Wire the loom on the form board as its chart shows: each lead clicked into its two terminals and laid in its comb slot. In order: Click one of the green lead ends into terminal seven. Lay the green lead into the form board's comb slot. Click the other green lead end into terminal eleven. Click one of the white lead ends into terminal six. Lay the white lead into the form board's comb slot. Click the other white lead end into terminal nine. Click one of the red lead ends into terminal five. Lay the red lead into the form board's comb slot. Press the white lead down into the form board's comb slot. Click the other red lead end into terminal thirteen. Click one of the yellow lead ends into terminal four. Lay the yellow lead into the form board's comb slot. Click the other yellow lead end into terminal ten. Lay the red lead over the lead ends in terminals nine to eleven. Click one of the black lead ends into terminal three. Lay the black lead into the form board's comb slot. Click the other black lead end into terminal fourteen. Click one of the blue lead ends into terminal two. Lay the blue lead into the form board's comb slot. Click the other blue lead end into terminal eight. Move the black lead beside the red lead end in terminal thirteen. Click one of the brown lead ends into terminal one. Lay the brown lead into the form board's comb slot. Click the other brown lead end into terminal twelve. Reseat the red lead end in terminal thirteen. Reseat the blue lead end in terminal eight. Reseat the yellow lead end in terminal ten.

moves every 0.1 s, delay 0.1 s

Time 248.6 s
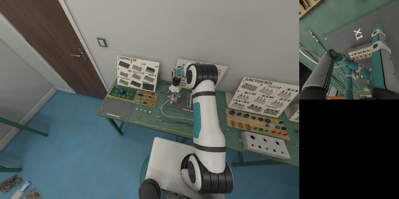C557 R563706391509598485599489488001t500492632i595469643m504504630r492509634l411471645e560575326

R490505483507519483500
R492508486506518484500
R496512491504511490500
R499515494
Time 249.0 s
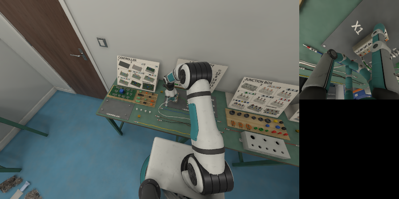C557 R560710386527596490589471464001t500492632i595469643m504504630r492509634l411471645e553574325

R501517497
R501515500
R501510501
R501503502500500500500
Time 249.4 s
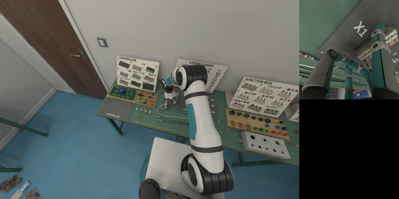C557 R560717386527596490589471464001t500492632i595469643m504504630r492509634l411471645e552579327

R502500502
R502499502
R501497502499500497500
R501496503497500493500
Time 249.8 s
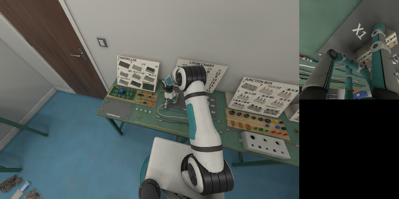C557 R561717387529595489588469464001t500492632i595469643m504504630r492509634l411471645e552580328

R501496504496500491500
R502495504497500492500
R503494504499500495500
R504495503
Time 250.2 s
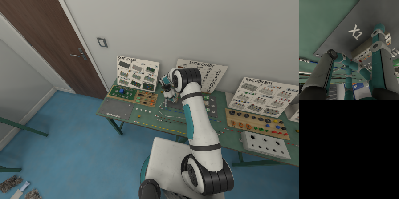C557 R562715389539591485584458466001t500492632i595469643m504504630r492509634l411471645e549584329

R505496503
R505496503
R503497503
hold
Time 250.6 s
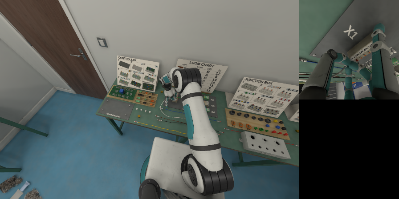C557 R563714391539591485584458466001t500493632i595469643m504504630r492509634l411471645e550584329

R501499500
hold
hold
Rt500504497
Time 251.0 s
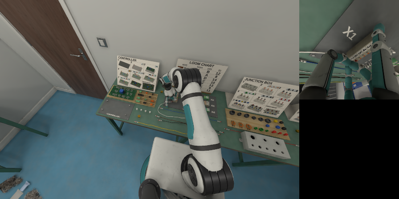C557 R563714391539591485584458466000t500494631i595469643m505504630r493507632l411471645e550585329

hold
hold
hold
hold
